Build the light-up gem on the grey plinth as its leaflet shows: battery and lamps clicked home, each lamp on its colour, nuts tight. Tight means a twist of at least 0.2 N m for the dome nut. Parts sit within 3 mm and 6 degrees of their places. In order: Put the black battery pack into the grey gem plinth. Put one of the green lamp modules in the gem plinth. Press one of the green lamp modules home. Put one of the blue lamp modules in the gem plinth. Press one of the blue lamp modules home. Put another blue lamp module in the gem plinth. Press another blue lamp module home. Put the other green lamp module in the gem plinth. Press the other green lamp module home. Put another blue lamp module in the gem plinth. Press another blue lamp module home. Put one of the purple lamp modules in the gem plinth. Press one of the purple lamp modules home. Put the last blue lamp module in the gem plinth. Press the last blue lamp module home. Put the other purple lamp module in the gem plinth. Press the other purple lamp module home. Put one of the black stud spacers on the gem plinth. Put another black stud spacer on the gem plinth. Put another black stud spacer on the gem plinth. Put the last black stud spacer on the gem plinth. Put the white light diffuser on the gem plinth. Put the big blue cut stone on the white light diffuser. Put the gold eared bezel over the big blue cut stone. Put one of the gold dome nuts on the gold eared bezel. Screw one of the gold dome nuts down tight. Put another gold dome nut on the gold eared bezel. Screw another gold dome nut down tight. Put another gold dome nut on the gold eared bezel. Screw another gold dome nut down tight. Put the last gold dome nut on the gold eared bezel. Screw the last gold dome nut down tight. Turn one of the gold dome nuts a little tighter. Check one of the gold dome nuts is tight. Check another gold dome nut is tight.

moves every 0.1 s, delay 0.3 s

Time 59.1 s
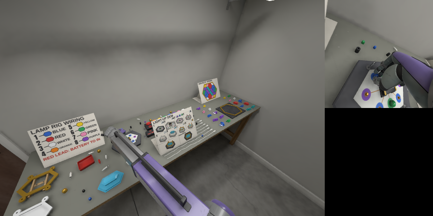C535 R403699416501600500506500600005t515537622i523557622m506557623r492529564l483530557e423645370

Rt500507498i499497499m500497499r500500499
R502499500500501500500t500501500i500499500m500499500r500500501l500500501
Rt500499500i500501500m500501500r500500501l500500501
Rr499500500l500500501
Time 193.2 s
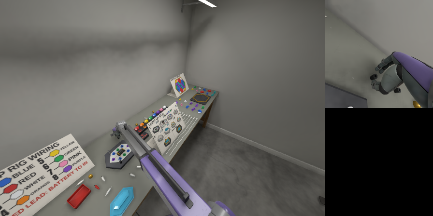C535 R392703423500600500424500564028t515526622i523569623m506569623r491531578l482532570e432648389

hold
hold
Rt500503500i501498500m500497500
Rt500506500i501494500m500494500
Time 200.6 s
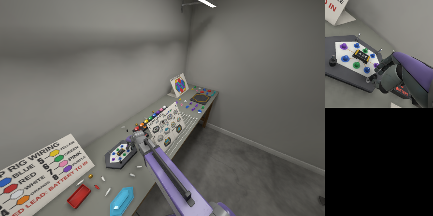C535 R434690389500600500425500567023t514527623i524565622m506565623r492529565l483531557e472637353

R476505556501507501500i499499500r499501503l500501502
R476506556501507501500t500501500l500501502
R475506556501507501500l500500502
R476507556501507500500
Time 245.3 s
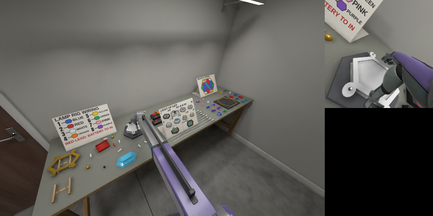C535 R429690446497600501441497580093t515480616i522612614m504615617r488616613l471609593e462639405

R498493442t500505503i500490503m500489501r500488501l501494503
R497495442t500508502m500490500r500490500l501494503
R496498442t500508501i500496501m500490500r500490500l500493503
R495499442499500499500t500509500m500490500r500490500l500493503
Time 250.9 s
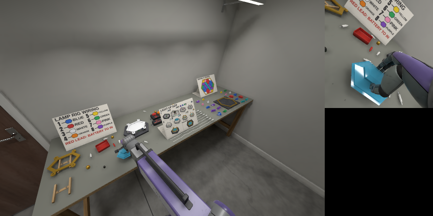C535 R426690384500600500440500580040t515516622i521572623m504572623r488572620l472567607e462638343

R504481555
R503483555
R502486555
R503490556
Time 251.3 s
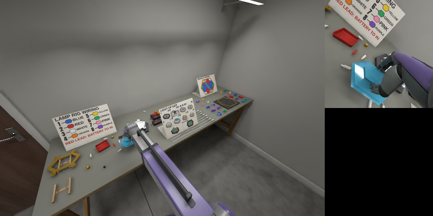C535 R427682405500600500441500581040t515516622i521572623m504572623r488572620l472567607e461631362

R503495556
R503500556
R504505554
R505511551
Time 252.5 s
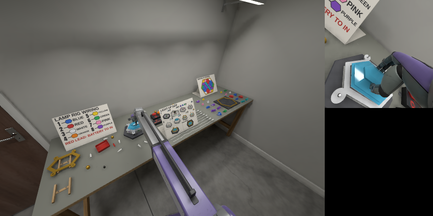C535 R429686452500600500441500581040t515516622i521572623m504572623r488572620l472567607e460634409

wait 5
R501497498
hold
hold
hold
R501499499501500498500
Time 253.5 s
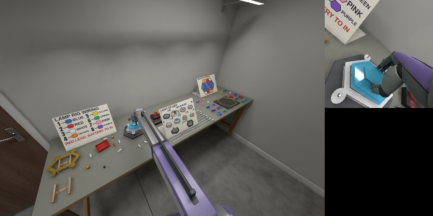C535 R429686452500600500441500581040t515516622i521571623m504572623r487572620l472567607e460634409

R500500499502499496500
R499502499502499496500
R500503499502499497500
R501504499502500498500
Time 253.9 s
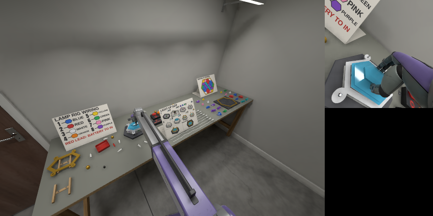C535 R429686452501600501441500581040t515516622i521571623m504572623r487572620l472567607e460634409

R501504499
hold
hold
R501498499
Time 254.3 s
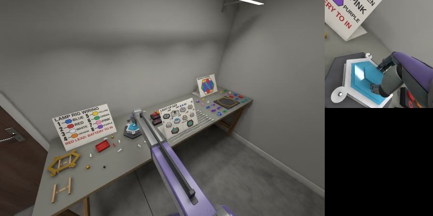C535 R429688452505600504440500580040t515516622i521571623m504572623r487572620l472567607e458635408

hold
hold
hold
hold
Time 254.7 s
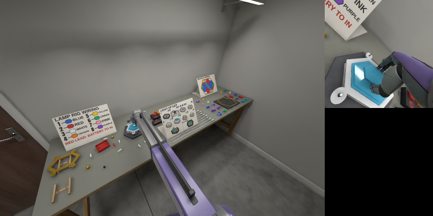C535 R428689452505600504440500580040t515516622i521571623m504572623r487572620l472567607e458636408

hold
R501498499500501500500t500508498i500496499m500497499r500498500
Rt500501500i500501500m500501500r500501500
Rt500499500l500501500
R501497500500499500500m500501500r500501500
R501491500t500499500i500501500m500501500r500501500l500502500
R502484498500501500500i500501500m500501500r500502500l500502500
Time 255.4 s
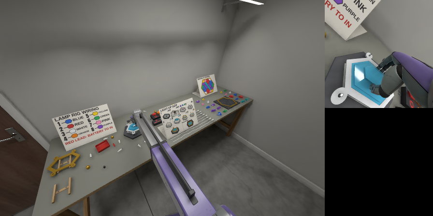C535 R428689452505600504441500581042t514515622i521573623m503573623r487573620l472567607e457636408

R505478491499506501500t500496500i500505500m500505500r500505500l500506500
R509477482499512502500t500494500i500509500m500510500r500511499l501509500
R511483476499516503500t500492499i500512500m500512499r500513499l500516498
R513491473499519503500t500492500i500512500m500512500r500513499l500516496
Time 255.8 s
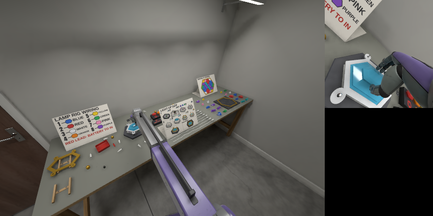C535 R429685452505600504441500581045t515514622i521574623m503574623r487574620l472569607e457634408

R513498473498519503500t500491500i500512499m501511500r500511500
R513498474499518502500t500490500i500511498m501511500r500509500l500511496
R510499479499514501500t500489500i500510498m500511500r500508500l499510496
R506499485500510501500t500489499i500510497m500511499r500510500l499510495
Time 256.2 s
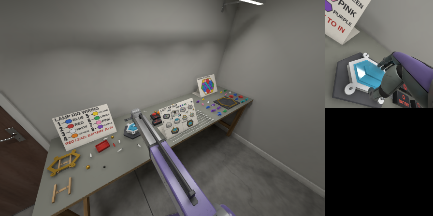C535 R432680443502600501460500592068t515504622i521588623m503588623r487589619l472587605e458629398

R504499493t500489497i500510496m500511498r500512499l500509495
Rt500489496i500512495m500511497r500513496l500510494
Rt503489495i500511494m500511495r500510495l501507495
Rt502488495i500511493m500512493r500510494l500508494
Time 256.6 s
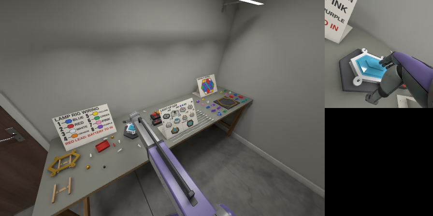C535 R435680436500600500477500597093t515491622i521601620m504602623r487601619l472599600e459629388

Rt499489495i500510492m500510493r500511493l499510492
Rt499493496m500507495 B501502503
Rt499498499m500504497l499505495 B505508512
B511517525
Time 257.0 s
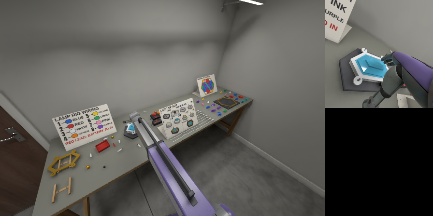C535 R436680436500600500477500597093t517477616i521615613m504616616r487615614l472609593e459629388

Rt501500500 B517527539
B523537553
B527544563
B530550571
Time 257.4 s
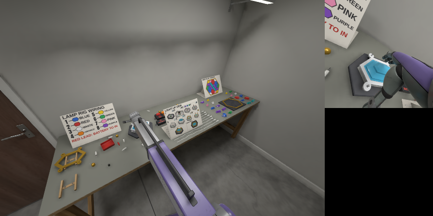C535 R435680436500600500477500597093t515473614i521620608m504621612r487622609l471616587e461629388

R500499499 B531553575
B531553576
B530550572
B527546566
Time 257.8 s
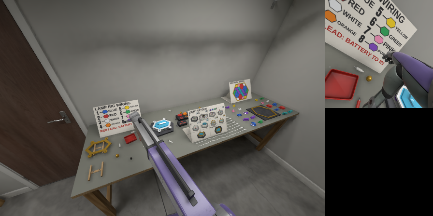C535 R435680435500600500477500597093t515473614i521620608m504622612r487622609l471616587e465629388

B523539556
B518530544
B513520529
B506509513
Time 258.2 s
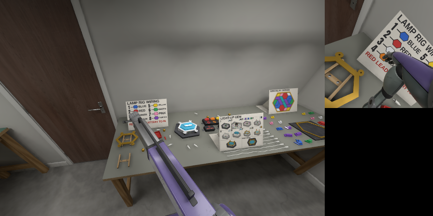C535 R436680435500600500477500597093t515473614i521620608m504622612r487622609l471616587e464629388

hold
hold
hold
hold
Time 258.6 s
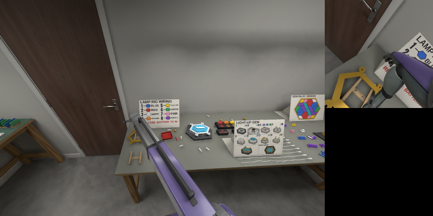C535 R436680435500600500477500597093t515473614i521620608m504622612r487622609l471616587e460629387

R502503497500502500500
R504508492500503500500
R505517486500507500500
R505526481500509500500
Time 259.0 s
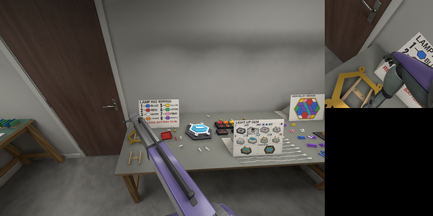C535 R436680436500600500477500597093t515473614i521620608m504622612r487622609l471616587e459629388

R505531479500510500500
R505532481500509500500
R504525488500506500500
R503518494
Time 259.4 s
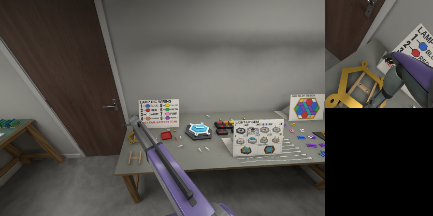C535 R437688430500600500487500599093t515473614i521620608m504622612r487622609l471616587e458634383

hold
R501502499
hold
hold
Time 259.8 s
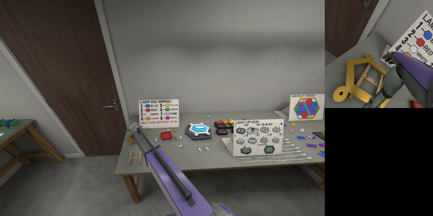C535 R438698426500600500494500600093t515473614i521620608m504622612r487622609l471616587e458643378

hold
hold
R501499500
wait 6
R501505500500501500500
R501512499
R500519499
R501523499
R501521499
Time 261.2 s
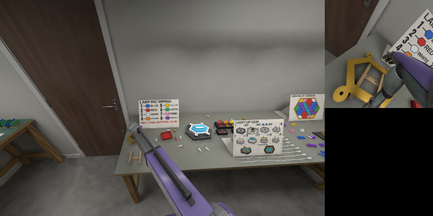C535 R438698426500600500494500600093t515473614i521620608m504622612r487622609l471616587e457645378

R501514499
R501507499
hold
hold
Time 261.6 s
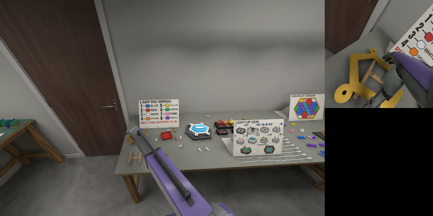C535 R438707426500600500494500600093t515473614i521620608m504622612r487622609l471616587e457652378

hold
Rt500505502i500496503m500496503r500495503l501496503
Rt500509503i500493505m500493505r500492506l501493506
Rt500509505i500497503m500490507r500489507l501491508
Rt500501501i500498501m500499501r500498501l500497503
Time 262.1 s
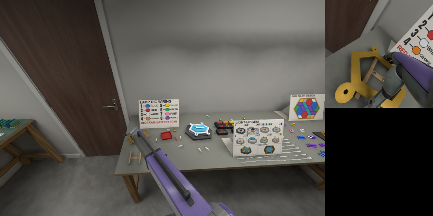C535 R438709426500600500494500600093t515473614i521620608m504621612r487621609l471616587e457653378

Rt499506502i500496501m500500498r501494503
Rt498514505i500494502m500500498
R502496500t498515506i500493503m500498500r501496502
R505491500m500497501r500494503
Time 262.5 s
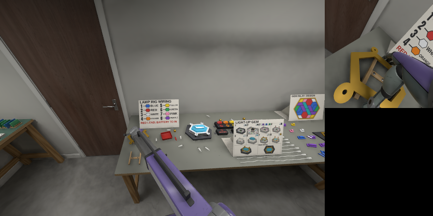C535 R438708426500600501494499600093t516475616i521618611m504616617r487618613l472608594e457653378

R516486502t499513505
R533483504
R548483506500499501500
R557484507
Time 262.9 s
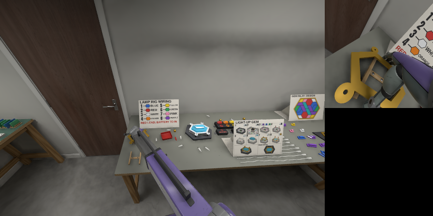C535 R439707426500600500494500600093t515477616i521617610m504617615r487618612l471609593e458652378

R560485507500499500500
R561486507
R561487507
R562487507500499500500
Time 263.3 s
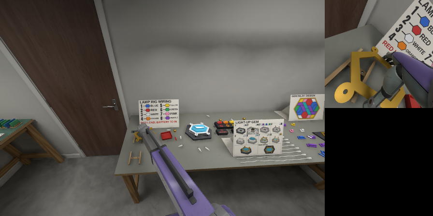C535 R457701429499600500493500600093t516478616i521617610m504617615r487618612l471609593e472647379

R561487507i500493503r501495502
R560486507
R560486506
R561487506500499499500t498512504r501497501
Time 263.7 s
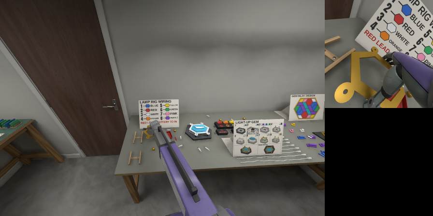C535 R477697431500600500492500600093t516478616i521617610m504617615r487618612l471609593e492643381

R561488506
R560487507
R560487506500500500500t500512504m500497501r500498501
R560487506
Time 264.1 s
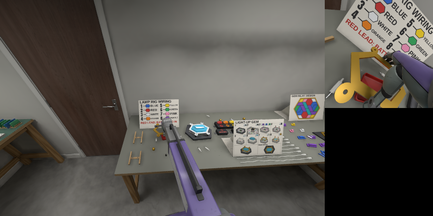C535 R503692434500600500491500600093t515478616i521617610m504617615r487618612l471609593e511639382

R561488506500499500500
R561489506
R561489506
R561490505500500499500
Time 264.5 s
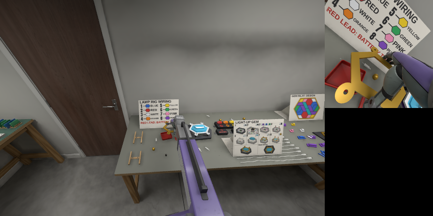C535 R526687437499600500490500600093t515478616i521617610m504617615r487619611l471609593e531635385

R562493505
R562495504
R562498504
R561500504
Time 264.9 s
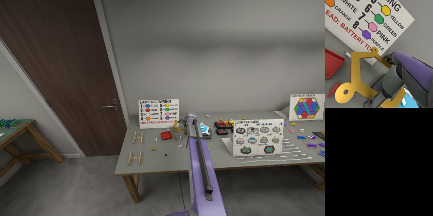C535 R549684440500600500489500599093t515478616i521617610m504617615r487619611l471609593e550632387

R559506504
R556512503500499500500
R545518502
R528519501
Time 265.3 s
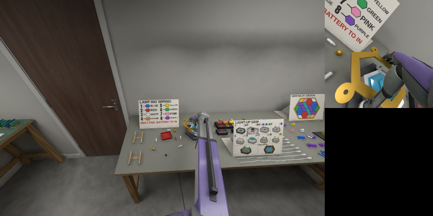C535 R572684442500600500489500599093t515478616i521617610m504617615r487619611l471609593e570632390

R511515500
R503507499
hold
hold
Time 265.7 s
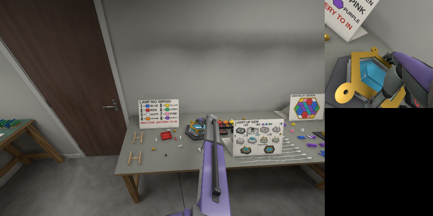C535 R588691443499600499488501599093t515478616i521617610m504617615r487619611l471609593e585637392

Rt500510504m501496501
hold
hold
R499499500
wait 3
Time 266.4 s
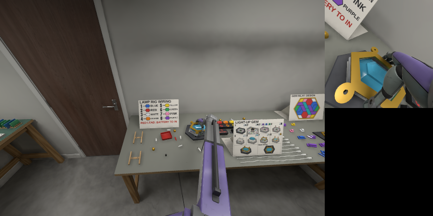C535 R588692443500600499488501599093t515478616i521617610m504617615r487619611l471609593e586639392

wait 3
R499501501501500499500
R499503502502500498500
R499505502
R500505500
R500504500
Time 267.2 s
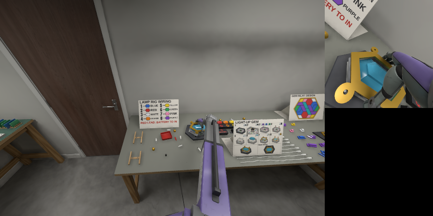C535 R588693443500600500488500599093t515478616i521617610m504617615r487619611l471609593e586639393

R500503499
R500502499
hold
hold
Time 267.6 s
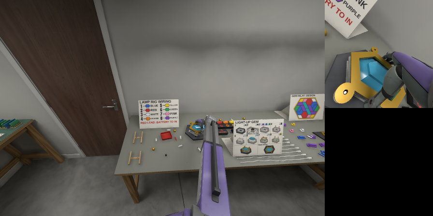C535 R588695444501600501488499599093t515478616i521617610m504617615r487619611l471609593e585641393

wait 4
R500501499t500510504m499496501
R500504499
R500506499
R500506499
hold
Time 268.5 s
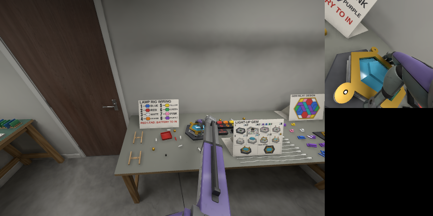C535 R588696444501600501488499599093t516478616i521617610m504617615r487619611l471609593e585642393

hold
R500502500
hold
hold
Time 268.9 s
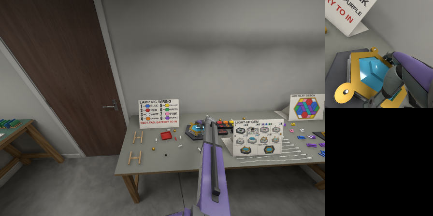C535 R588697444501600502488499599093t516478616i521618610m504617615r487619611l471609593e585644393

R500497499
R500495499
R500494499
R500494499
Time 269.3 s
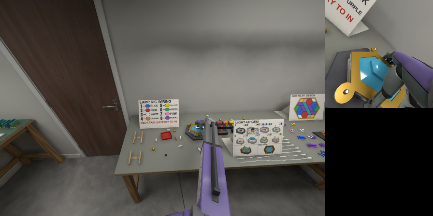C535 R588698444501600501488499599093t516478616i521617610m504617615r487619611l471609593e585645393

Rm501496502r499498501
hold
hold
hold
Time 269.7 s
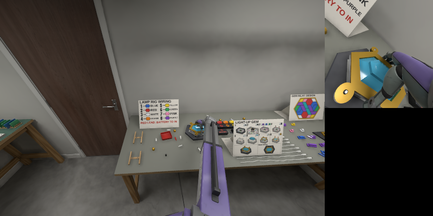C535 R588697444501600501488499599093t516478616i521617610m504617615r487619611l471609593e585643393

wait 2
Rt499508504i500494503r500499501
R500500500500499500500t499506503i500495503m500497501
R500502500
R500503500t500505502i500496502m500498501r500497501
R500502499
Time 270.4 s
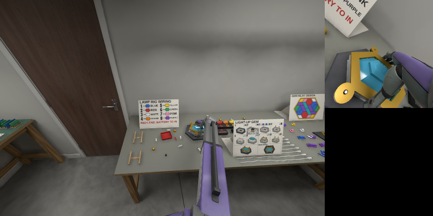C535 R588696444501600501488499599093t515478616i521617610m504617616r487619612l471609593e585643393

R500501499t500505502r500498501
R500500499m500498500r501500500
Rt499504502i500497502
hold
